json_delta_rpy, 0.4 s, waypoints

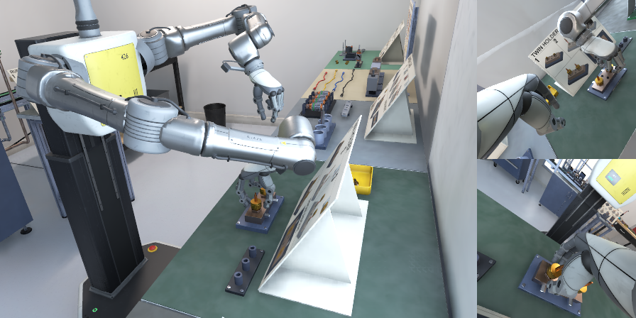R 618 -105 63, 0 2 -100, -100 5 0, 38, tips 14 24 134, 25 78 135, 7 78 135, -11 44 71. L 565 155 212, 0 0 -100, -94 34 0, 11, tips 15 -32 134, 16 -70 136, 7 -47 80, -11 -43 71. Base. Camera 926 -837 589, -39 81 -44, 91 40 -7

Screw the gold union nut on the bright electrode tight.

{"right": {"position": {"x": -0.9, "y": 2.0, "z": 1.1}, "rotation": {"roll": -1.1, "pitch": 0.4, "yaw": 55.4}, "thumb": {"thumb_x": -0.2, "thumb_y": 0.1, "thumb_z": 0.0}, "index": {"index_x": 0.0, "index_y": -0.1, "index_z": 0.0}, "middle": {"middle_x": 0.0, "middle_y": -0.1, "middle_z": 0.0}, "ring": {"ring_x": 0.0, "ring_y": -0.2, "ring_z": -0.6}}, "left": {"position": {"x": 0.0, "y": 0.3, "z": 0.0}, "thumb": {"thumb_x": -0.2, "thumb_y": 0.5, "thumb_z": 0.0}, "index": {"index_x": 0.2, "index_y": -0.1, "index_z": 0.4}, "middle": {"middle_x": -0.1, "middle_y": 0.1, "middle_z": 0.0}, "ring": {"ring_x": 0.0, "ring_y": 0.0, "ring_z": 0.1}}}
